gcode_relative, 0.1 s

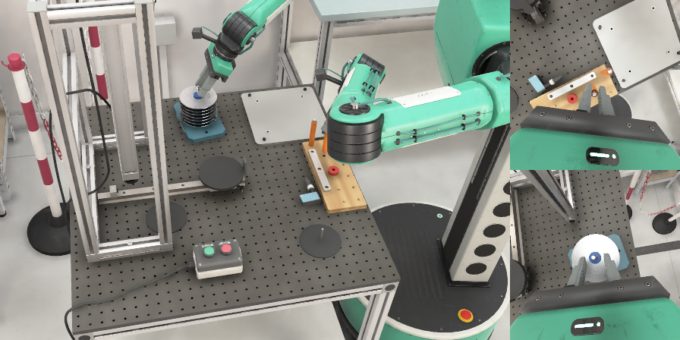R 764 -95 122, 49 11 -87, 21 -98 0, 34. L 423 48 126, 32 -14 -94, -40 -92 0, 14. Base. Camera 651 1314 1231, -2 -70 -71, -100 -1 4

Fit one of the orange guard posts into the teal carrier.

T1 G91 G1 X-10.2 Y-4.4 Z8.0
T2 G91 G1 X1.3 Y0.0 Z18.7 A0.0 B0.0 C0.0 S8.1
